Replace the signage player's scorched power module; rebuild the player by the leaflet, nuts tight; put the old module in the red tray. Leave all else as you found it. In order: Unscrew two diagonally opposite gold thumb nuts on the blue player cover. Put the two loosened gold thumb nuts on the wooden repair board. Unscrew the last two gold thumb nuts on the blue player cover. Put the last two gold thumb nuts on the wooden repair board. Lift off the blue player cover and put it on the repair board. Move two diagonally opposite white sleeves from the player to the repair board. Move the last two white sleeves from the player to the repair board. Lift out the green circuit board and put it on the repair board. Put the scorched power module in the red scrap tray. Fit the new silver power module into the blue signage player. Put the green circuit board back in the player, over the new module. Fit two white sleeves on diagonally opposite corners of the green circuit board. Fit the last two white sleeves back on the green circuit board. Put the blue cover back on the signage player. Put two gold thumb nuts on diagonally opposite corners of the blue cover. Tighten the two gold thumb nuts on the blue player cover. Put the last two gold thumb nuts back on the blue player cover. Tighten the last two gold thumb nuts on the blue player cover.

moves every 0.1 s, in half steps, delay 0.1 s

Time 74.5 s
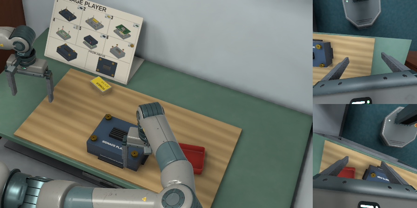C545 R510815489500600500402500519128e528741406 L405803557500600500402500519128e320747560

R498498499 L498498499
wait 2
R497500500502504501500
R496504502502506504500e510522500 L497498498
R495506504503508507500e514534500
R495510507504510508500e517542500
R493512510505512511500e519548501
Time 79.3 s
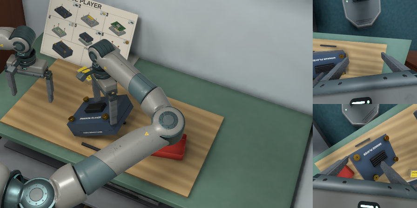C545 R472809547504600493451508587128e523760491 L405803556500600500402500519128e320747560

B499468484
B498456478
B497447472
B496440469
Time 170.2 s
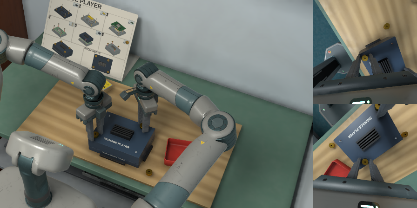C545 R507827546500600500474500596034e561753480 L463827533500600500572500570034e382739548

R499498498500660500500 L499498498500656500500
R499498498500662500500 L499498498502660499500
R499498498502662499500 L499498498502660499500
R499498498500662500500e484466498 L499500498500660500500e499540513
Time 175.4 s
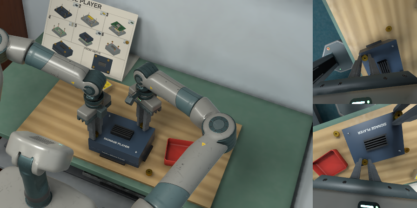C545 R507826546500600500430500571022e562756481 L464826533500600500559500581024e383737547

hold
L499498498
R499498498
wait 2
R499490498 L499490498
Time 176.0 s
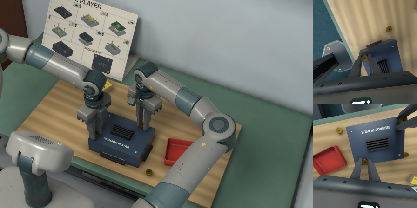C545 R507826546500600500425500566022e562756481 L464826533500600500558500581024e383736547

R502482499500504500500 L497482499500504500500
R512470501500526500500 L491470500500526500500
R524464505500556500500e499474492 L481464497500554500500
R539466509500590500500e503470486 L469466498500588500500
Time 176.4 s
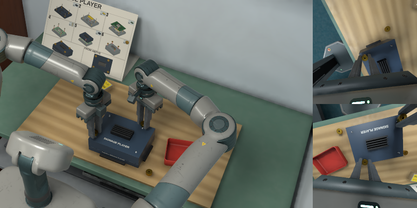C545 R508823546500600500430500571022e562755481 L463823533500600500564500577024e382736547

R552474514500616500500 L460474498500616500500
R557486516500632500500 L454488499500632500500
R563500518502640499500 L452502499500640500500
R563518518502644499500 L450520500500644500500e453556516
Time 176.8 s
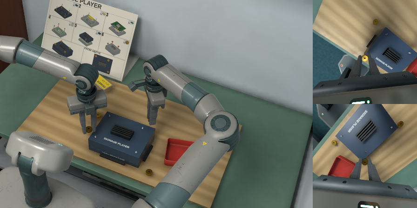C545 R516820549500600500484500599022e563751478 L457820533500600500596500526024e375739548

R562538517502642499500 L450538500501642502500e455560517
R557568516502632499500 L454568499501632502500e462570519
R549592513500614500500 L460592498501616502500e468578521
R536602508500582500500 L471602499498582501500
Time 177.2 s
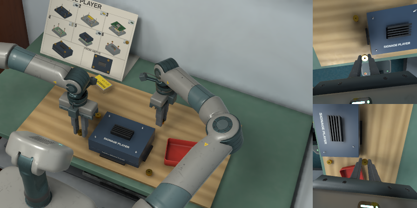C545 R525827552500600500556500583022e565751476 L449827533500600501588500453024e368748550

R522594506500550500500 L482594499498550501500
R510570502502526499500 L492570497500524500500
R504544498e498520510 L496546495
R501522497
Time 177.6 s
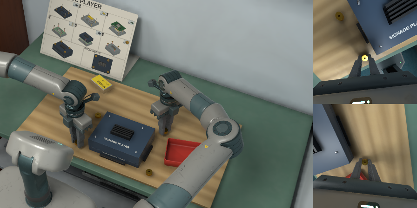C545 R529841553500600500578500563022e567758477 L446841533500600500571500430024e365759553

hold
L499502498
hold
L500500500500502500500
hold
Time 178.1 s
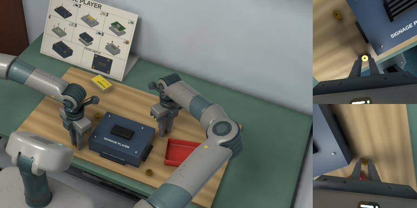C545 R529843553500600500578500562022e567759478 L446843533500600500571500429024e365761554

hold
hold
R499500498500500500516 L499500498500500500530
hold
hold
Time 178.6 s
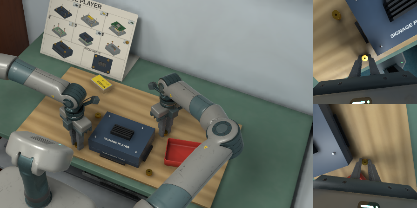C545 R529843553500600500578500562027e567759478 L446843533500600500570500429032e365761554

hold
R499494498 L501496497
R499482498 L501494497
R499468498 L502488499
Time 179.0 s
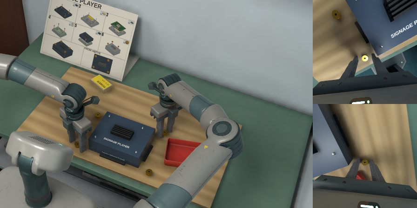C545 R529843553500600500578500562038e567759478 L446843533500600500570500429054e365761554

R499454498 L499470498
R501446493 L501446497
R517442475 L504416498502504499500
R534444452 L508390499500506500500e502440484
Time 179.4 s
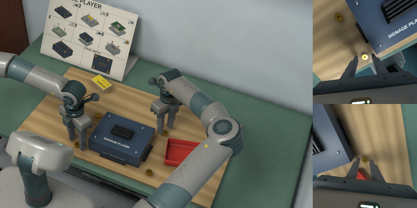C545 R529837553500600500578500562038e567756477 L446838533500600500570500429054e365759553

R553452431 L517374499500512500500e509430481
R563462415 L526368500500520500500
R569470409 L542370501500534500500
R568478411 L559380505500548500500
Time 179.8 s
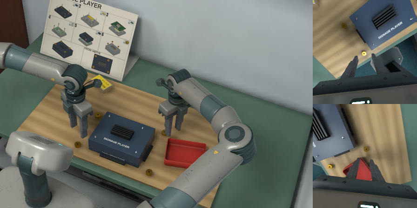C545 R537829542500600501578499562038e574751468 L449819534500600500564500423054e365749550

R558482422e547492427 L584408507501568502500
R547488438 L605442511501584502500
R528492459 L619486511501594502500
L621524512500598500500e626538514
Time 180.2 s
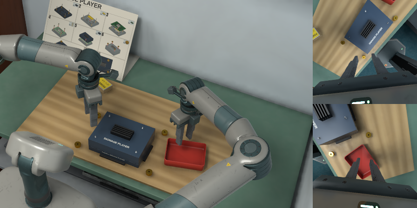C545 R546827531500600501578499562038e582750454 L463805535500600500532500405054e377743549

R504498489 L617556512500594500500e618552514
L608574512499588498500
L592584510501574497500
L573584507501560497500
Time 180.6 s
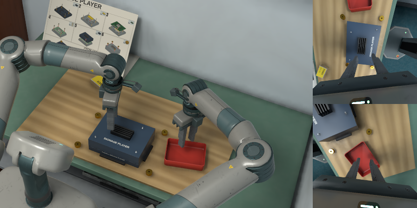C545 R548827529500600500578500562038e584750452 L481813537499600500482499402054e396749552

L545572504501538497500
L522558501
L506542499502508499500
L500530500
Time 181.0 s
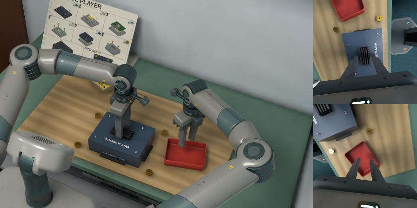C545 R548827529500600500578500562038e584750452 L489825538500600500462500408054e405758553

hold
L497508499
hold
hold
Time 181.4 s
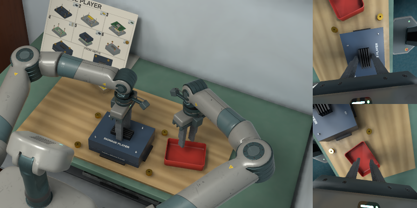C545 R548827529500600500578500562038e584750452 L489828538499600500461500408054e406760553

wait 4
L497498499
hold
hold
L497498499499500498475
hold
hold
L497498499500500500500
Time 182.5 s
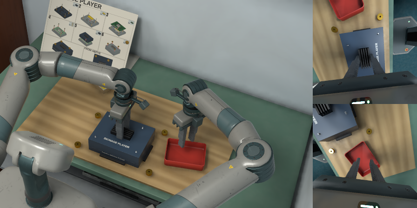C545 R548827529500600500578500562038e584750452 L489828538500600500461500408039e405760553

L497492499
L497480499
L497460499
R497496499 L497438499
L497428499
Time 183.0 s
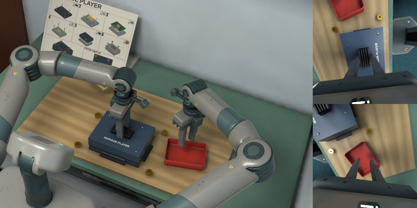C545 R548827529500600500578500562038e584750452 L489826538500600500461500408040e405759553

L499428498
L504434514
L513442540
L523450573
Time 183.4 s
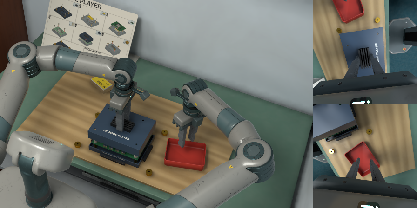C545 R548826529500600500578500562038e584750452 L489815539500600500461500408040e405754552

L533464599
L539480614
L540496622
L540514622
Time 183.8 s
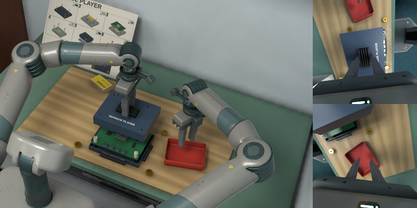C545 R548827529500600500578500562038e584750452 L494809552499600499461499408040e409753550

L538532621
L536554611
L531578596
L521592574
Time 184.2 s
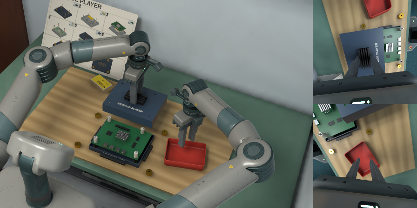C545 R548827529500600500578500562038e584750452 L500813571500600499461499408040e419757549

L513594549
L506582528
L500562511
L499540503
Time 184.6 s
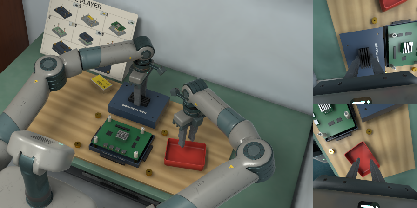C545 R548827529500600500578500562038e584750452 L504828581500600500461500408040e425766549

hold
hold
hold
hold
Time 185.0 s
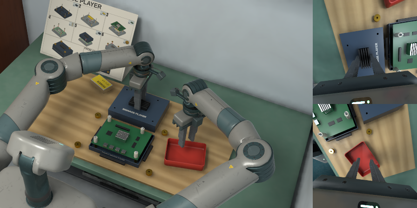C545 R548827529500600500578500562038e584750452 L504833582500600500461500408040e425769549

hold
R497498499500500500491 L497498497500500500514
hold
hold
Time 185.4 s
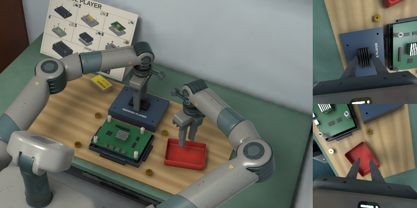C545 R548827529500600500578500562029e584750452 L504833581500600500461500408054e425769549

L497500499
R488492497500496500500 L497490499
R469478489500490500500 L497470499
R440464483500482500500 L484452489
R408454475499472498500 L461440471e458460510
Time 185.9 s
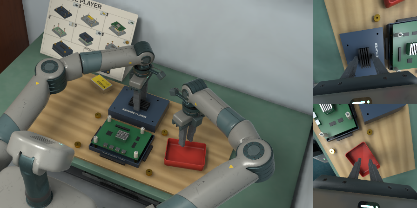C545 R547826529500600500577500564029e583749452 L504832582500600500461500408054e425768549

R383454468499464498500 L435442452
R366460463500460500500 L414450437
R359474461500458500500 L401468428
R358490460498456501500e454478551 L396486421
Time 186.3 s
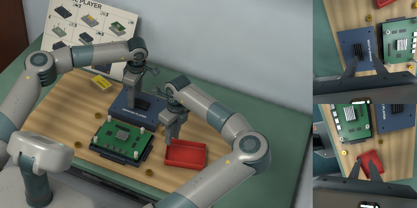C545 R531819524501600500565499576029e580744455 L496824576500600501461501408054e414762551

R366518463498458501500e453490558 L398508422
R380552465498462501500e457510562 L406534430
R407576473498472501500e468528558 L425554443
R440584483499482503500 L450564461
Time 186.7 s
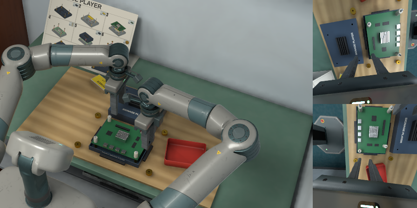C545 R509821519501600500546499589029e572742463 L481823564500600501461501408054e396760555

R469568489 L473554477
R486542493501496502500
hold
hold
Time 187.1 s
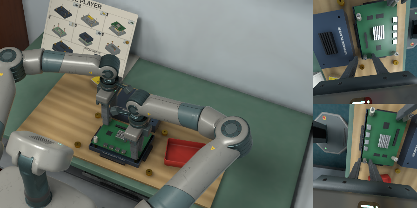C545 R502832517500600500539500592029e570747469 L475832560500600501461500408054e390765556

L498500496
hold
hold
hold
hold
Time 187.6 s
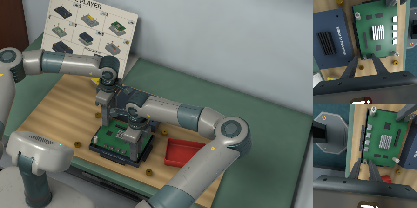C545 R502833517500600500539500592029e570747470 L474833559500600500461500408054e390765556

L501498497
hold
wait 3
R499498498500500500478 L499498498500500500460
L499498498500500500460
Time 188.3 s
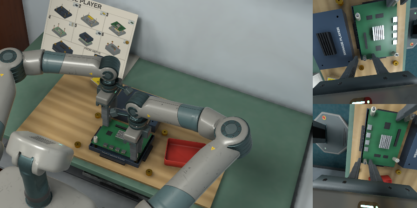C545 R502833517500600500539500592029e570747469 L475833559500600500461500408054e390765556

L499498498500500500468
hold
hold
hold
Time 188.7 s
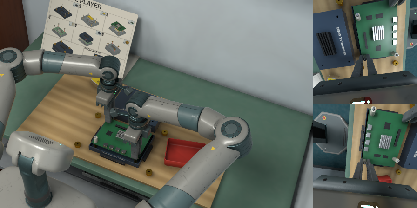C545 R502833517500600500539500592014e570747469 L475833559500600500461500408014e390765556

R499490498 L499490498
R499474498 L499474498
R499456498 L499454498
R499440498 L499438498
R518444490 L486442497
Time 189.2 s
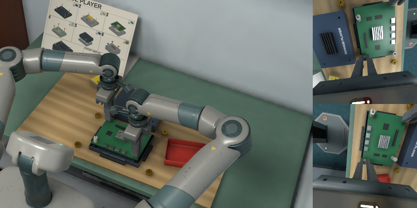C545 R502829517500600500539500592014e570746469 L475829559500600500461500408014e390764556

R546464475e531488456 L462462497
R575494463e553508437 L437494497
R593526453e566528427 L426526495
R598552450e570546426 L426552495
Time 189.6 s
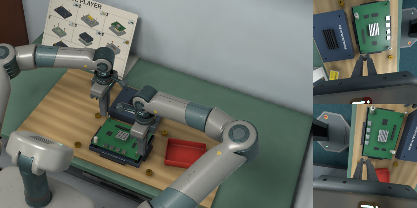C545 R509824513500600500539500592014e574743463 L469824559500600500461500408014e386761555

R599568452e566554427 L433570497
R588572457 L446574497
R572570464 L463570496
R550560474 L477558497
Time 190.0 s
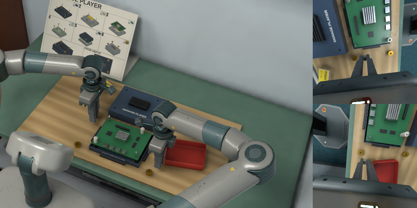C545 R524834506500600500539500592014e585750450 L459835559500600500461500408014e375766556

R528544483 L488544497
R512528493 L495528498
R503514497
hold
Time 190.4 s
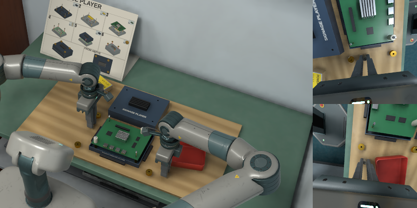C545 R529842504500600500539500592014e589756446 L457842559500600500461500408014e372771556

hold
hold
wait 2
R499500498500500500515 L499498498500500500515
hold
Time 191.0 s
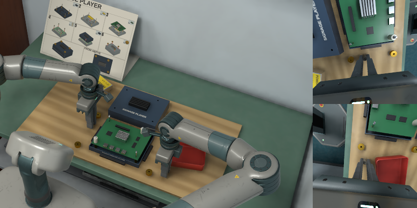C545 R529842504500600500539500592014e589757446 L457842559500600500461500408014e372771556

hold
hold
R499492498 L499494498
R499484498 L499484498
R499474498 L499474498e499484498
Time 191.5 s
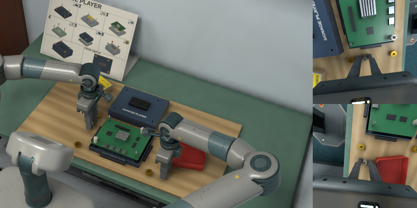C545 R529842504500600500539500592029e589757446 L457842559500600500461500408029e372771556

R499466498 L499466498e501478497
R495452504 L499460494
R490434513 L503456486
R481420530e475456522 L505452472
